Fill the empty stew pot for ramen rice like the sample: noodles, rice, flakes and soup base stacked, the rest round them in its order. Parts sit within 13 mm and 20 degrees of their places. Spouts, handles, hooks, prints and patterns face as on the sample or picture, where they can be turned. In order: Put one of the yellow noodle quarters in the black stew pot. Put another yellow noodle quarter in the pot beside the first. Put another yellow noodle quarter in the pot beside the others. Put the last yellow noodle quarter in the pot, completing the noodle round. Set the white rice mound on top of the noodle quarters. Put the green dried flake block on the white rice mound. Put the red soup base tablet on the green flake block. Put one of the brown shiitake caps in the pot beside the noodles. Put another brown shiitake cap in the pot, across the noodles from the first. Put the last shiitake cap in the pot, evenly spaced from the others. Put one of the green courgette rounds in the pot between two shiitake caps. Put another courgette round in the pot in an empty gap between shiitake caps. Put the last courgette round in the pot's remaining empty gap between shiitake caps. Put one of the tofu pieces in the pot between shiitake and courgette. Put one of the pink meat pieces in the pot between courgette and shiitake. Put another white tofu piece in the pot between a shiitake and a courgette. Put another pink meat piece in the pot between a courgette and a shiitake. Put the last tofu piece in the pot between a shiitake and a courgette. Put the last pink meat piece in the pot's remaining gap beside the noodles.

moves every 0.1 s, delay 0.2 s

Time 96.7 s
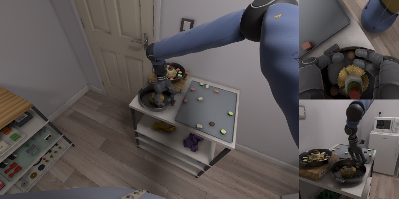C548 R529667392516596478409506460028t500474659i515525660m485523660e590528348

R538491480510514506500
R539495480510514506500e572501466
R542499478509515505500e566503464
R547501476507517504500m500501501e563506461
R551504474504518502500e559508460
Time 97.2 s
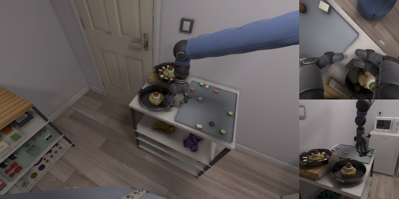C548 R548663382504600495401503484026t500475659i515524660m485523660e627526331

R554506474502519501500e552510461
R553507475500519500500e545510463
R552508475499519500500e542510462
R549508476499518500500e539509462
R544506478500518500500e532508465
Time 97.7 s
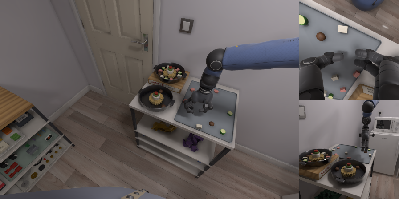C548 R576666370500600500402500519027t500475659i515524660m485524660e654530311

R535504482500517499500
R525503487500513499500
R515501492500508499500
R507500496
R501498499499501500500
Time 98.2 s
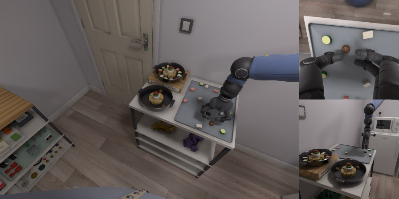C548 R595669360500600500411500546027t500475659i515524660m485524660e666532297

hold
hold
R498509499t500496500i500504500m500504500
R497520499
R498523499i500503500
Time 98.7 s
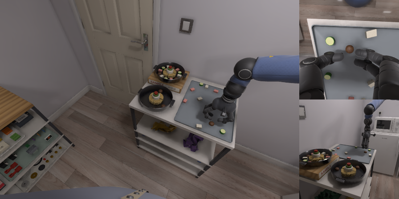C548 R596670360500600499412500548027t500475659i515524660m485524660e667533297

R498519500e498512505
R498513499
R498509499
R500505499
hold
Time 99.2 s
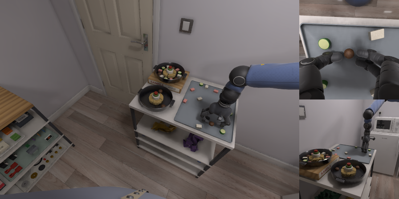C548 R596680359500600499412500548034t500471659i515528660m485528661e665539299

hold
hold
Rt500507500i500495500m500494500
hold
Ri500495500m500494500
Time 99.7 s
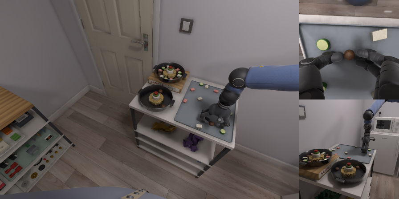C548 R596681360500600499412500548032t500472659i515527660m485527661e666540299

Ri500495500m500494500
Rt500501500i500495500m500494500
Rt500497500i500499500m500494500
Rt500500499i500499499m500499499
Rt500502498i500499499m500499498
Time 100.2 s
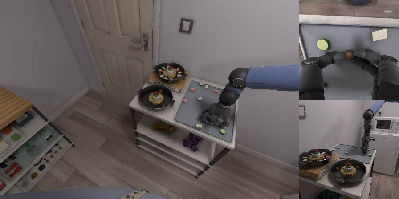C548 R596681360500600499412500548021t500476659i515521661m485519661e666540299

R498494500t500502499m500501499
R496485500t500503499i500498499m500499499
R488476504501502499500
R474472511501505499500e486485515
R460472518500509500500e477488526
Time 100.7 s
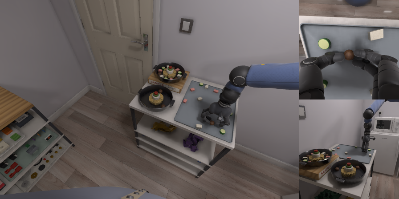C548 R594676360500600500413500549021t500477659i515521660m485519660e665537299

R449474523499513500500i500497499m500498499e468492535
R444478525499516500500t500503499e465496537
R442482525500517500500e462498537
R442484526501517500500e460499536
R441485526500517500500e457501536
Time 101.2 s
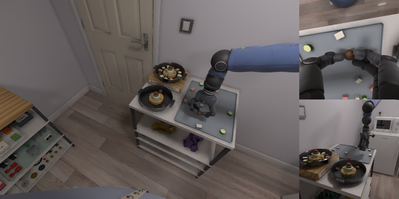C548 R569664372500600499427501568020t500477659i515520660m485519660e648532317

R441488526500517500500e457506534
R440490526501516500500e453505533
R441492526501516500500e451505531
R440494527501517501500e446495529
R440496527500517501500e443493527
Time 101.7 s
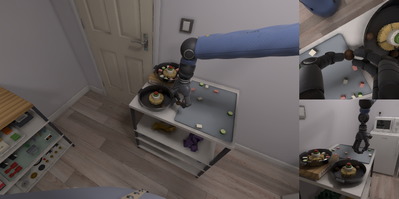C548 R539658387501600499451501587020t500477659i515521660m485519660e623533335

R440498527501516500500e443502525
R441502526501516500500e444513523
R442507526501517500500e446518520
R445511524501517500500
R452516521501516500500
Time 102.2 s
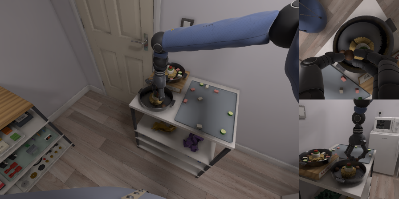C548 R508659401500600499481501598020t500477659i515521660m485519660e593534348

R462518516501514500500
R474517511501511500500
R486512506502507500500
hold
R500500499501501501500
